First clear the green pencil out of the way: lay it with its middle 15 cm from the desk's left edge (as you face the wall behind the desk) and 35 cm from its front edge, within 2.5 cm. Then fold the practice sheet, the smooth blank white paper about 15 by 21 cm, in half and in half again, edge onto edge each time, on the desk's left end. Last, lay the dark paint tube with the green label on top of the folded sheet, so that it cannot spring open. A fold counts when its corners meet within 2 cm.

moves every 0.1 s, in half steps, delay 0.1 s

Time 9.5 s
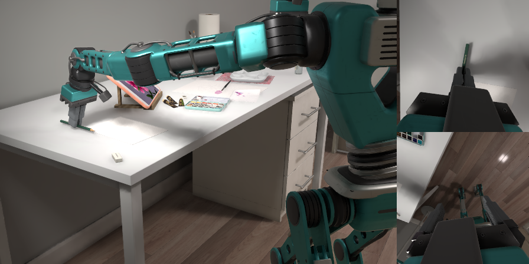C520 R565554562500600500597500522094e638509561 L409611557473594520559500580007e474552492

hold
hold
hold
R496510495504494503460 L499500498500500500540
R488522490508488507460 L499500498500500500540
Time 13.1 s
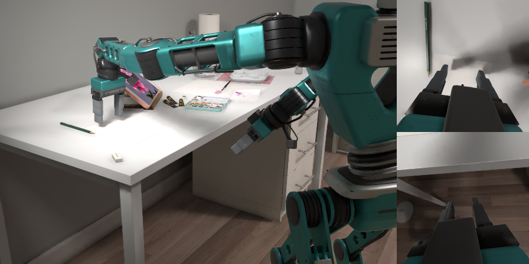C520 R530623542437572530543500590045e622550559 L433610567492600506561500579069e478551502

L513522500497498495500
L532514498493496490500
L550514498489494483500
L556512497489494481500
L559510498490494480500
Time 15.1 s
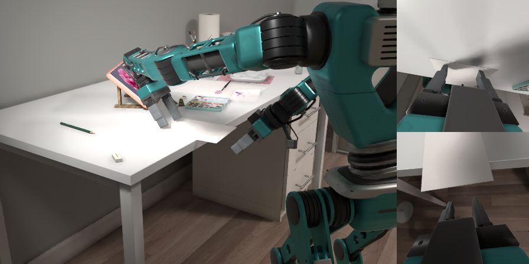C520 R531622542437572530543500590045e622550559 L483611565551582475545500589070e488557514

L538512497493496486500
L521512497
hold
L504514498
hold
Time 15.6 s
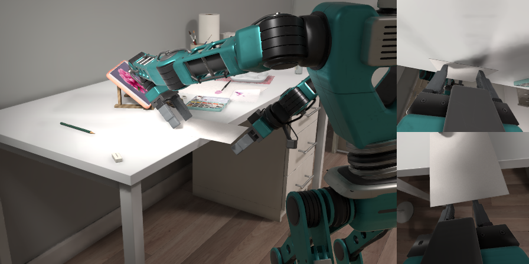C520 R531622542437572530543500590045e622550559 L491611564559576472542500591070e489559514

R499498503
R496488515501500502500
R493474528502500504500
R490454525503500505500
R486438511502500508500
R482432509503500507500
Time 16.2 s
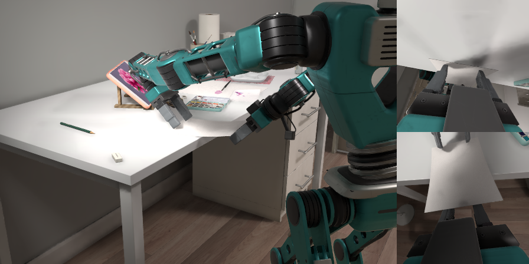C520 R529614546435569531543500591045e624546560 L491611564559575472542500591070e489559514

R477432513503500505500
R471434514
R468436516
R461440517
R458446518
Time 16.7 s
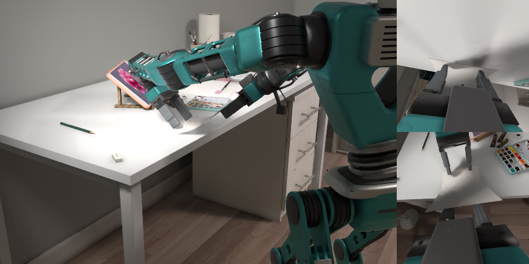C520 R522596550433567532543500590045e622535561 L491611564559575472542500591070e489559514

R457452521
R455458522
R451470524
R448486525
R448506525
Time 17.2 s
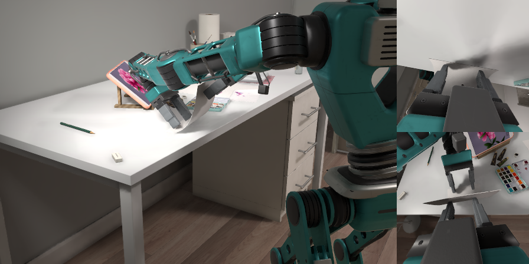C520 R509585555433567532543500590045e615527557 L491611564559576472542500591070e489559514

R453524523
R464536517
R475542512
R482546509
R490548507e489542492
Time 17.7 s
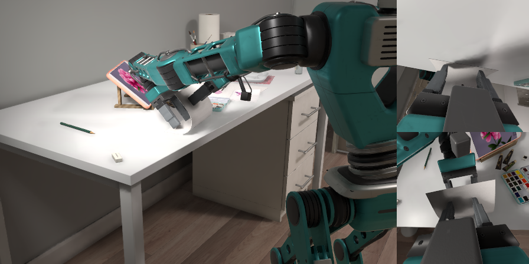C520 R499592560433567532543500590045e607533551 L491611564559576472542500591070e489559514

R493546503e497548495
R495544504e495544494
R495540504e494532492
R496534502e497532493 L502512499
R498530501e499534494 L500504500502500504500
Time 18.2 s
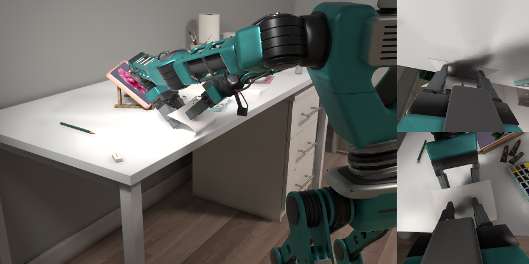C520 R498603561432567532543500591045e605544549 L491611564559576472542500591070e489559514

R499530503e499532494 L493496503503500507500
R500528500e504528494 L472492511508500516500
R502526499e499526494 L453490523512500525500
R503524501e499526494 L446490526514500529500
R500522500e501524493 L447490524513500527500
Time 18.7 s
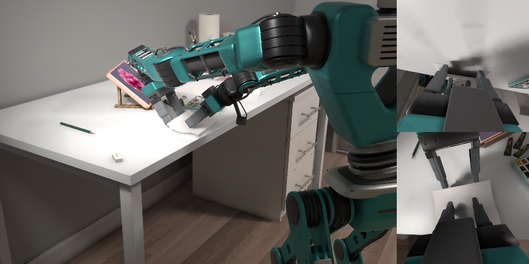C520 R497610561432567532542500591045e605552547 L484609568548585478542500591069e487557513

R503516501 L465492515509500518500
hold
hold
hold
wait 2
L499506503
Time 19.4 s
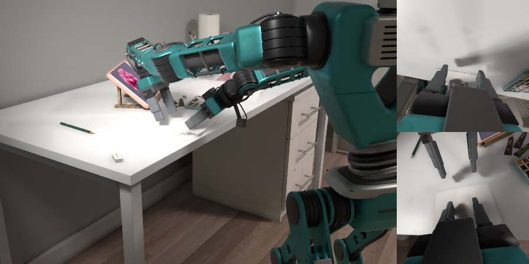C520 R497610561432566532542500591045e605554547 L478608570538591482542500591069e486554513

hold
hold
hold
L497500490499488498462
L496498478499474494500
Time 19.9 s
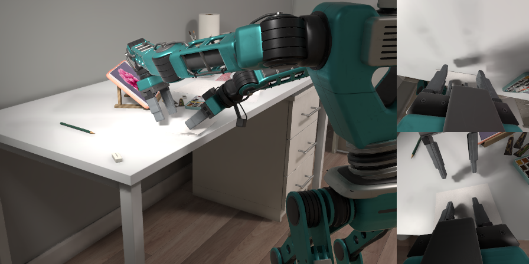C520 R497610561432566532542500591045e605554547 L478608570538591483541500591069e487554513

L492496466500462491500
L492494461500454491500
L492494460500452491500
L491494458499452489500
L492494460499452489500e469492408
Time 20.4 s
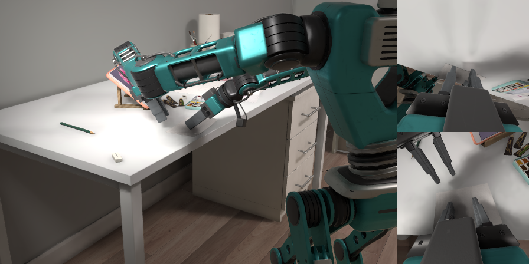C520 R497610561432566532542500591045e605554547 L476606560548588500503498600031e477559494

L494494461500452491500
L499496465500452491500
L505498469502452490500
L512500474502452490500
L519500480503450492500
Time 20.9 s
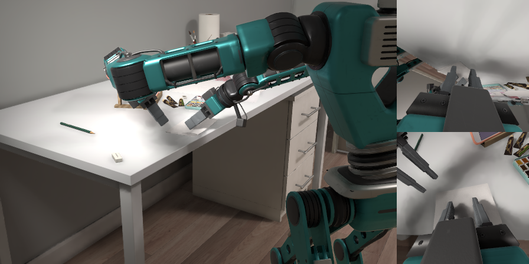C520 R497610561432566532542500591045e605554547 L476605550550583524458499591031e470554469

L526502485505450493500
L531504490505452493500
L534506492504452494500
L536506496505452496500
L536510500506456495500
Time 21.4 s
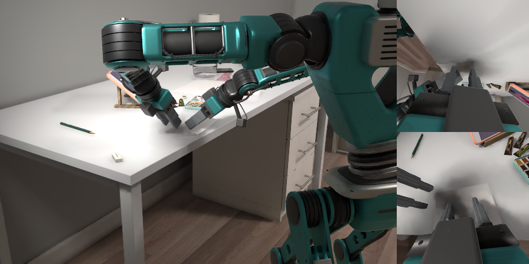C520 R497610561432566532542500591045e605554547 L485606546537579548422499562031e468535453

L532514507506462495500
L526520516503476496500
R503514501 L516524523
R504504500 L506524517
R510494502 L501522506
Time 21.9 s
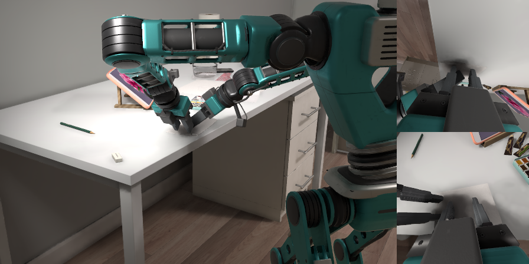C520 R497610561432566532542500591045e605554547 L492610549527577558410500543031e468533452

R527488500 L500516500
R542490500
R540502500
R528514502
R514522502
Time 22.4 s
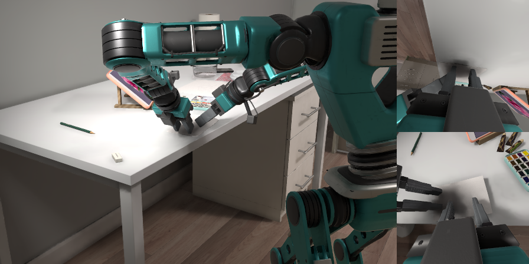C520 R505609561432566532542500591045e612552553 L492611550528576559410500543032e468535453

R504522500
R503518501
hold
hold
R506506499498502496525
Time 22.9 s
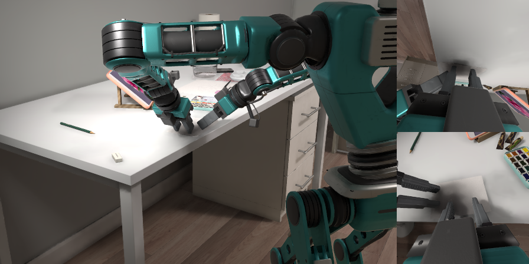C520 R506610561432566532542500591045e614554553 L492611550528576559410500543032e468535453

R512496497
R523486489498500496500
R538480477 L497516499498500501500
R551484464498500496500 L496516500498512501500
R561498452497500495500 L492516502497526499500
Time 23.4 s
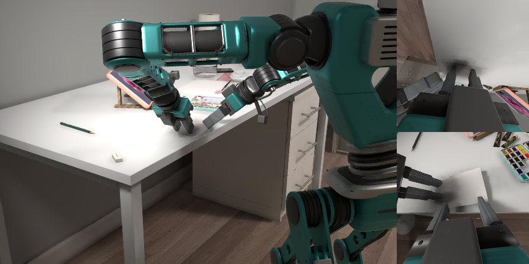C520 R513607557433567532543500590070e618552556 L492611550528576559410500544032e468535453

R557520457497500495500 L491516504499536498500
R544538467497500495500 L493516503500542500500
R523554482 L494516505500544500500
R506560495498500496500 L495516507500544500500
R497548499 L495516509500544500500
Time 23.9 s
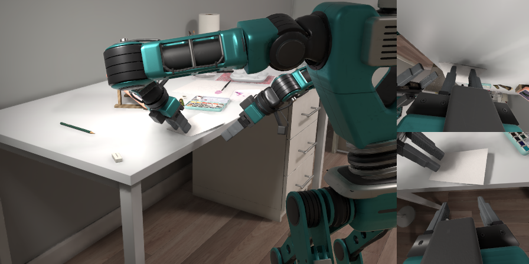C520 R525615548436570531543500590070e625555559 L491611552548575546431500573032e468545456

R498532501499500498500 L498516510499544498500
L501516511499546498500
L502516513500546500500e514544566
R498502501 L504516513500544500500
L506516513500544500500
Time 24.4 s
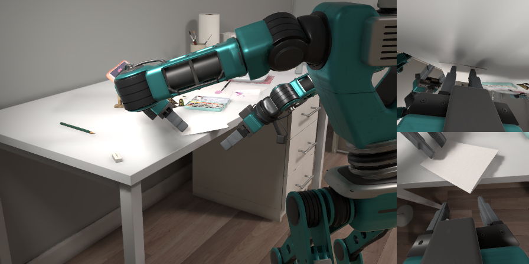C520 R525621548436571530543500590070e625559557 L490611555564573523466500594032e471560469

L509516514500546500500
R500502500 L510516515499546498500
L512516516499544498500
L514516515500544500500
L516516514500546500500
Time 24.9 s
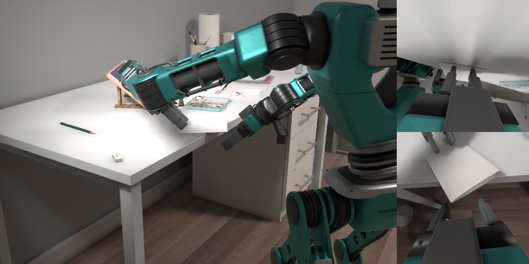C520 R525621548436571530543500590070e624559557 L492610559570571496506500600032e478565490

L519516515500544500500
L518516514500540500500
L516516510499534498500
L512516505500520500500
hold
